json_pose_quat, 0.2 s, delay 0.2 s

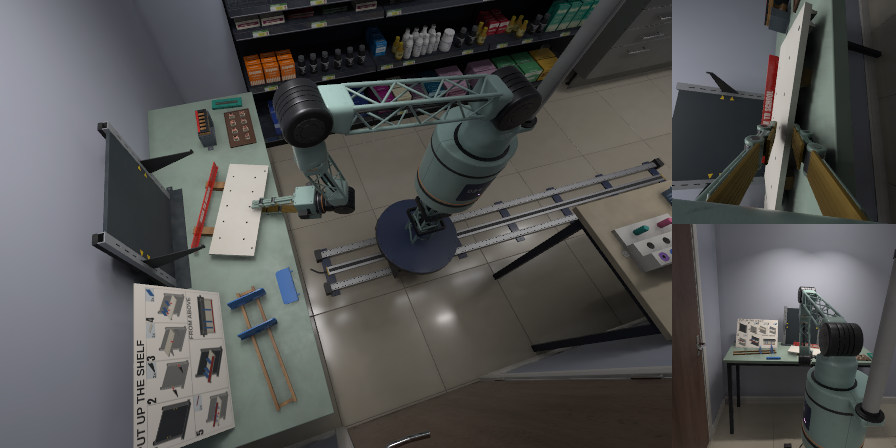R -59 -823 39, -32 -92 -24, 8 23 -97, 30. Base. Camera 613 -739 1121, -43 15 -89, 29 96 2
{"arm": {"position": [-0.059, -0.823, 0.039], "rotation": [0.103, -0.131, -0.778, 0.606], "gripper": 0.030}, "base": [0.000, 0.000, 0.000]}

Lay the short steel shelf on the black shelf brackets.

{"arm": {"position": [-0.058, -0.821, 0.046], "rotation": [0.111, -0.121, -0.728, 0.666], "gripper": 0.000}}
